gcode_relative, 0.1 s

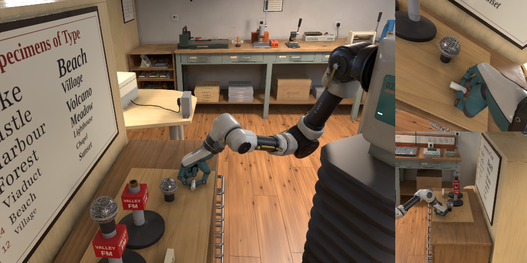R 434 -340 9, 9 15 -98, 86 -51 0, 2, tips 18 34 106, 20 57 108, 6 44 64, -10 41 57, -21 41 52. Base. Camera 717 385 597, -35 -82 -45, -92 40 -3

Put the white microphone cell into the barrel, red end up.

G91 G1 X-0.7 Y-0.1 Z7.6 A0.0 B0.0 C0.0 S0.0
